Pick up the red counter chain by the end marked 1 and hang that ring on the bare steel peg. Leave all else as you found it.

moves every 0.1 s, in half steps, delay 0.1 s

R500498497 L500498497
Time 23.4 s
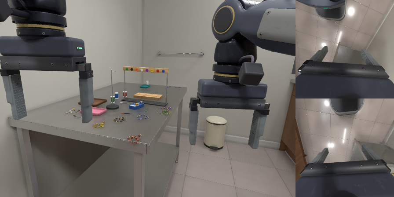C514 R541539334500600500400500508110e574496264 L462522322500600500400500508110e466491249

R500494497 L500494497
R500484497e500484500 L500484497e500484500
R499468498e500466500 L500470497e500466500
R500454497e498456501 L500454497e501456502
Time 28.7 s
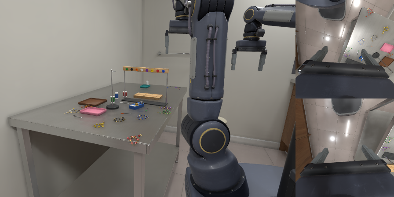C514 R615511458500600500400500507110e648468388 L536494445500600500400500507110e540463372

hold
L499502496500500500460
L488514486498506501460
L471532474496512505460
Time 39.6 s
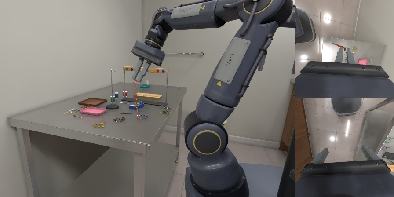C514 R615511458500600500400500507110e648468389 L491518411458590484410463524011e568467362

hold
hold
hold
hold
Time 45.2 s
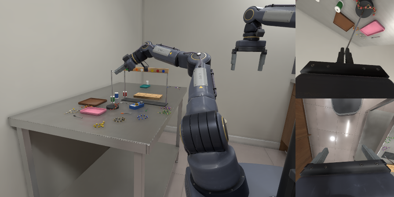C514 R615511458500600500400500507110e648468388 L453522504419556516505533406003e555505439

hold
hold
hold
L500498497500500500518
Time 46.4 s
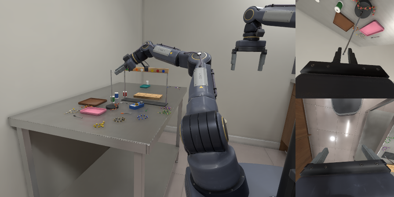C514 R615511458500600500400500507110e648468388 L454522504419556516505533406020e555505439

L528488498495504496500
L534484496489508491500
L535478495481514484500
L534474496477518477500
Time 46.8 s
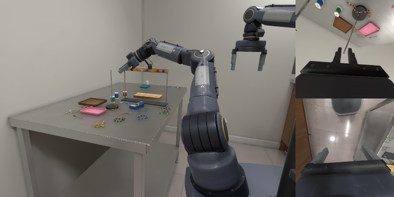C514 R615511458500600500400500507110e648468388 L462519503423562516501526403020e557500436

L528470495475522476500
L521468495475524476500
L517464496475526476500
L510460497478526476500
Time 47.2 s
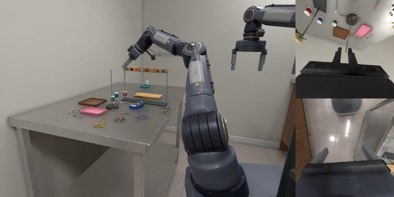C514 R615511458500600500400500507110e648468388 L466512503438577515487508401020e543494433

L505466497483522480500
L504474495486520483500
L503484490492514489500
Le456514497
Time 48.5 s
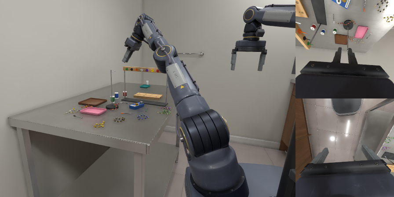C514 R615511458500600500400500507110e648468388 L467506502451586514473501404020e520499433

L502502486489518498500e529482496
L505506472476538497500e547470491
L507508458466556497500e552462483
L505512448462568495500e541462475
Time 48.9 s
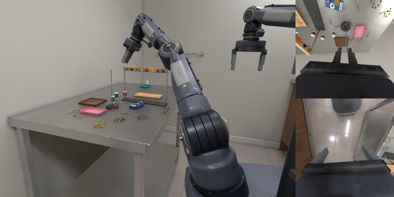C514 R615511458500600500400500507110e648468388 L468508497456589512450487414020e528493430

L504514443461572493500
L501516443461574493500
L501516443464576494500
L501516443467576492500
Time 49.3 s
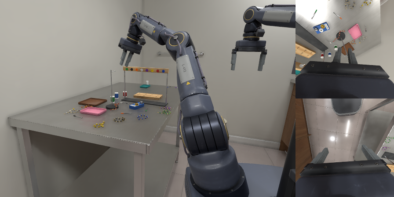C514 R615511458500600500400500507110e648468388 L467512486466594508413472459020e533485424

L501516443469578490500
L498518442470578489500
L497518441472580488500e490478468
L497516441475580489500e488480469
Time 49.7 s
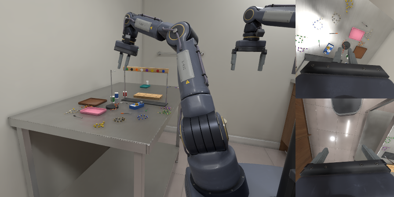C514 R615511458500600500400500507110e648468388 L467515475476597505404475512020e532480417

L497516441478580486500
L498516442481578487500
L496514449484574487500
L496510456486566488500
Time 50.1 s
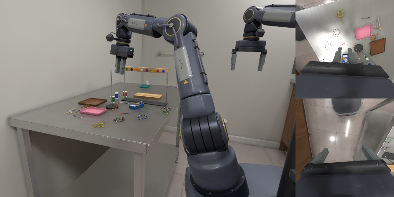C514 R615511458500600500400500507110e648468388 L466520462488599500430492571020e527475408

L497508465490552490500
L500504476494536492500
L501502487497520495500
hold
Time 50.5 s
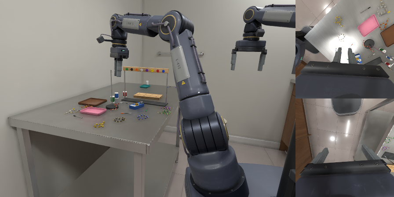C514 R615511458500600500400500507110e648468389 L465521457494600497453500588020e524474405

hold
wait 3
L503496498
hold
hold
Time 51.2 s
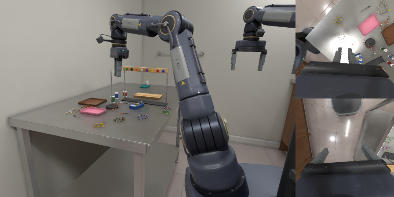C514 R615511458500600500400500507110e648468389 L465521457494600497454500589020e524474404

hold
B503500500
B512500500
B526499500
B539498500
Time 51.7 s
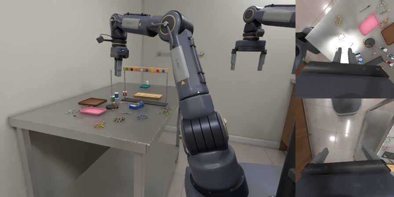C514 R615511459500600500400500507110e648468390 L465521458494600497454500589020e524474406

L503500505 B549498500
B557498500
B562498500
B564497500
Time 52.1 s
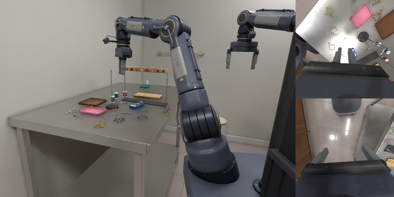C514 R617511479500600500400500507110e651468410 L468521479494600497454500589020e526474426

B562497500
B555498500
B548498500
B538499500
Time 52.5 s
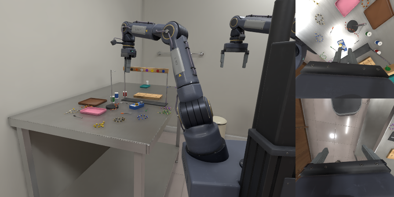C514 R621511506500600500400500507110e654468436 L471521505494600497454500589020e529474452

B525499500
B511500499
hold
hold
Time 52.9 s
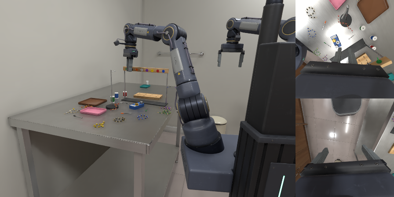C514 R622511517500600500400500507110e655468447 L472521517494600497454500589020e530474463

hold
hold
hold
hold
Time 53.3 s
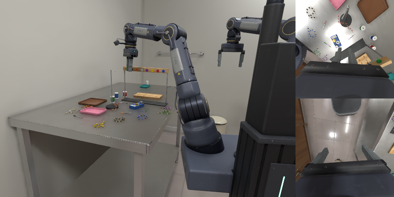C514 R622511517500600500400500507110e655468447 L472521516494600497454500589020e530474463

L490506503
L474518509
L459534515
L451546518
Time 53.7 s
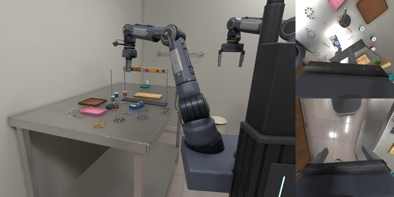C514 R622511517500600500400500507110e655468447 L469523517494600497454500589020e529476466

L453556516
L460562513
L469566512
L477572509
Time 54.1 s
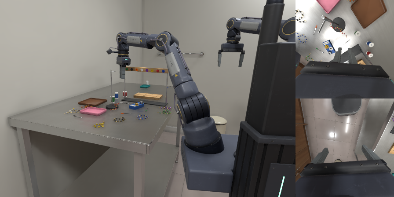C514 R622511517500600500400500507110e655468447 L458537522494600496454501589020e522484475

L485574506e497520524
L492576503
L498576501
L503574498
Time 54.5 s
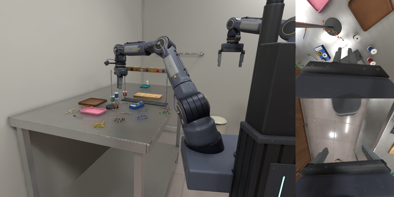C514 R622511517500600500400500507110e655468447 L455553523494600497454500589020e521488479

L505566494
L508552494
L508538494
L507526495
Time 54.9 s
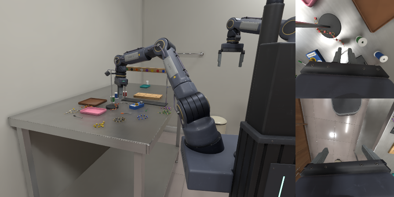C514 R622511517500600500400500507110e655468447 L456567523494600497454500589020e522489480

L505512497
L502502499
hold
hold
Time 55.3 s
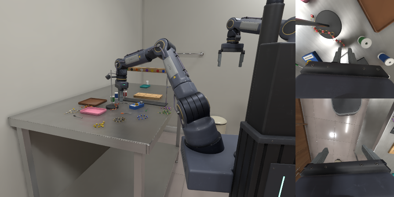C514 R622511517500600500400500507110e655468447 L457570523494600497454500589020e522489481

L504504492500506500500
L506510488500514500500
L506510488502518499500e502496496
L505504489502516499500
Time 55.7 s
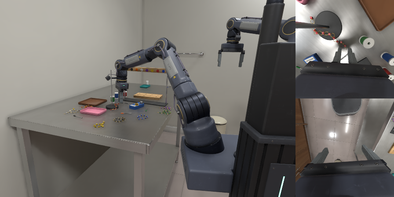C514 R622511517500600500400500507110e655468447 L457572521494600497460500592020e522489480

L506502488502514499500
L508502487500512500500
L507502490
L507502493500502500500
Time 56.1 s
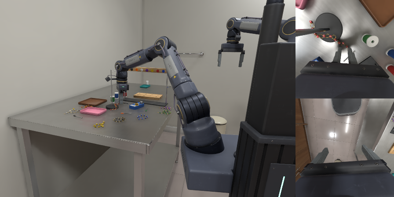C514 R622511517500600500400500507110e655468447 L458573519495600498469500595020e522487478

L505502494
L504500495
L502496496
L500492497
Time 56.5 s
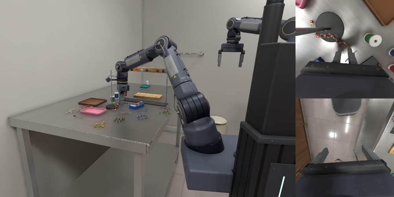C514 R622511517500600500400500507110e655468447 L459574518495600498469500595020e522486478

L500486503
L496484508
L493486510
L493490510
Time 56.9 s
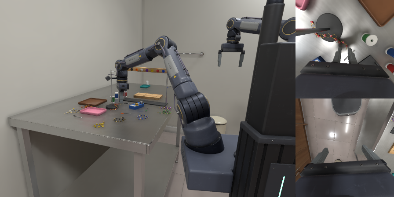C514 R622511517500600500400500507110e655468447 L458571520495600498469500595020e522486478

hold
L500496500
hold
L502498499
L502498499
hold
L505498497500502500480
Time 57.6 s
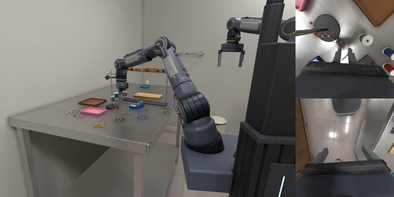C514 R622511517500600500400500507110e655468447 L457570521495600498469500595020e521488479

L511498495502502499500
L514498492500502497500
L509498489500502497500
L506500488500502497500
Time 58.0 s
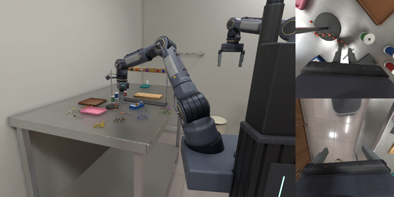C514 R622511517500600500400500507110e655468447 L459570520496600499470500595020e522487478

L503500490502502499500
L502502496502502499500
L501502502
L499502506
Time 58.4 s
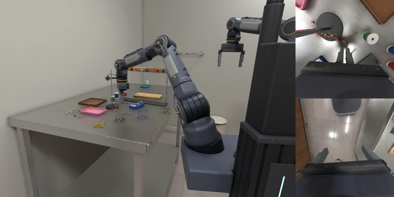C514 R622511517500600500400500507110e655468447 L459571519497600499472500596000e521486476

L499502506
L499502506
L501502504
L501506502
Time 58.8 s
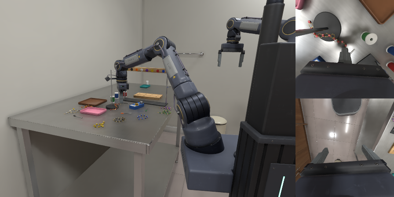C514 R622511517500600500400500507110e655468447 L459572520497600499472500596000e521487478

L502508499
L502508496
L502508496
L500498497
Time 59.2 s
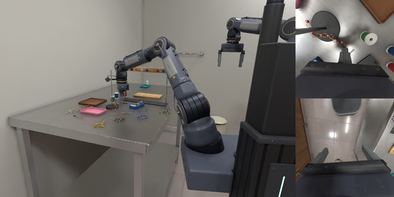C514 R622511517500600500400500507110e655468447 L459573521497600499472500596000e520488478

L502490496
L503482498
L503478498
L503480498
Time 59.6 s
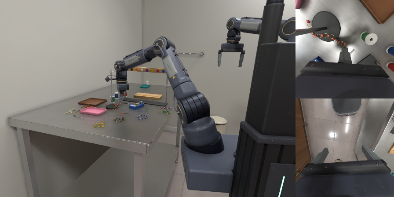C514 R622511517500600500400500507110e655468447 L459572521497600499472500596000e521487477

hold
hold
hold
hold
L500502497500500497500
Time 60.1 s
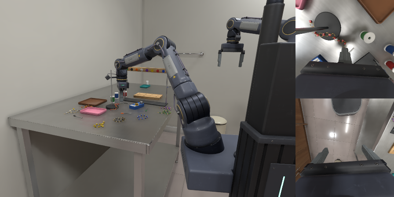C514 R622511517500600500400500507110e655468447 L459570521498600499472500596000e521486477

L498508497501502494500
L498512497501502494500
L500512497502502496500
L502510499
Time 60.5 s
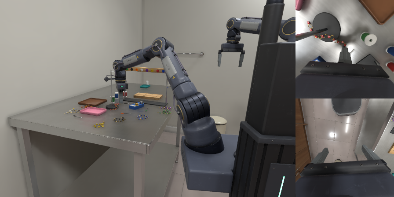C514 R622511517500600500400500507110e655468447 L458573520501600500473500596000e519488478

L502508499502500499500
L502504499
L500502497e503506508
hold
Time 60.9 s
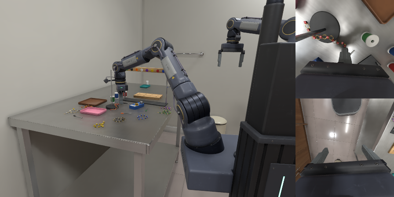C514 R622511517500600500400500507110e655468447 L458574520502600501473500596000e518488478

hold
L503496498
L503492498
L502486499
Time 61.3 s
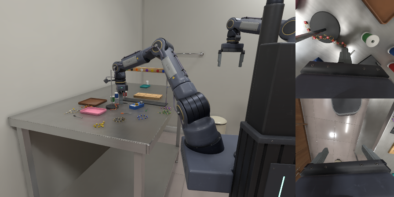C514 R622511517500600500400500507110e655468447 L458574520502600501473500596000e519489478

L502482499
L503482498
L504484499
L504488499
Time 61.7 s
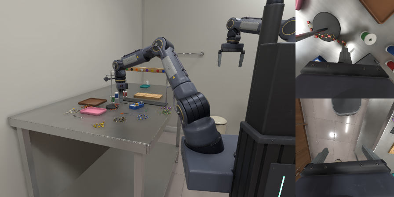C514 R622511517500600500400500507110e655468447 L459571520502600501473500596000e519488478

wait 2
L500498497
L500498497500500500518
L499500498
L498504497498502501500
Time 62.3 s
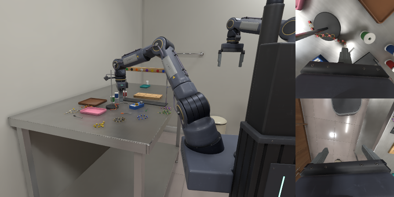C514 R622511517500600500400500507110e655468447 L459570520502600501473500596000e519488477

L497506495
L497506495500502503500
L498508497
L499508496501502502500
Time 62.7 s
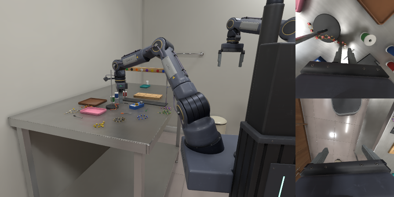C514 R622511517500600500400500507110e655468447 L458572520501600500474500597018e519488478

L500508497
L500506497
L502506499
hold
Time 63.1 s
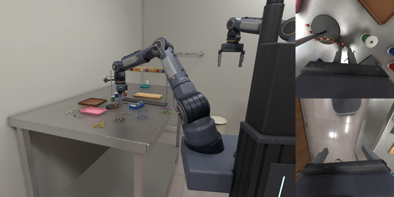C514 R622511517500600500400500507110e655468447 L457574520500600500475500597018e518489478

L502502499
hold
L502500499
L502500499
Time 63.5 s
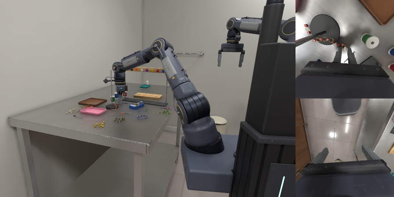C514 R622511517500600500400500507110e655468447 L457575520500600500475500597018e518489478

L503502498
hold
L502498499
hold
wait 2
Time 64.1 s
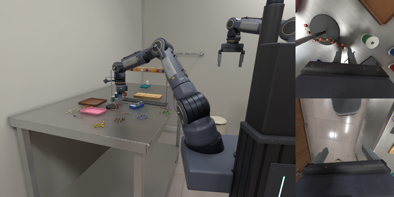C514 R622511517500600500400500507110e655469447 L457575520500600500475500597018e518489478

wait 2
L503498498500500500497
hold
L502498496
L500498497500500500497
hold
L502498499500500500497
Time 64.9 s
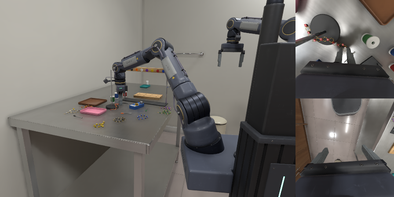C514 R622511517500600500400500507110e655468447 L457575520500600500475500597013e518489478

hold
hold
hold
hold
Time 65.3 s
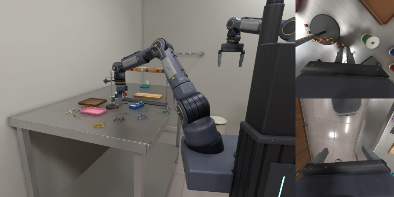C514 R622511517500600500400500507110e655468447 L457575520500600500475500597011e518489478

L502490499
L502480499
L500468500500494503500
L498460501498486504500
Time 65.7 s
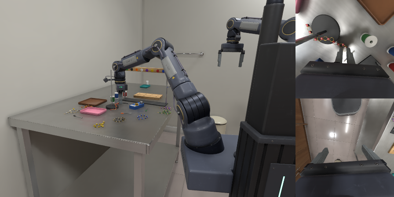C514 R622511517500600500400500507110e655468447 L457571520500600500473500596011e519488478

L497450502498478504500
L494442502499474506500
L492432503497474507500
L493424505497476507500
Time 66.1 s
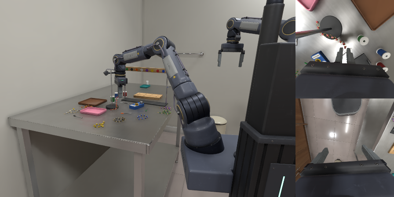C514 R622511517500600500400500507110e655468447 L456562521497600498459500591011e520487477

L498420504498482504500
L500418500500488503500e503498498
L504418495e503496498
L509422496500498500500
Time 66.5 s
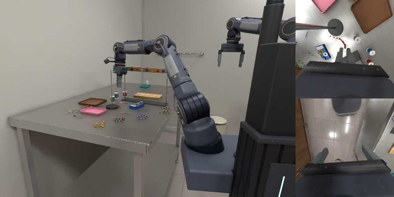C514 R622511517500600500400500507110e655469447 L455542521494600496448500586011e521485476

L515422494
L523422491
L531426488
L536432485
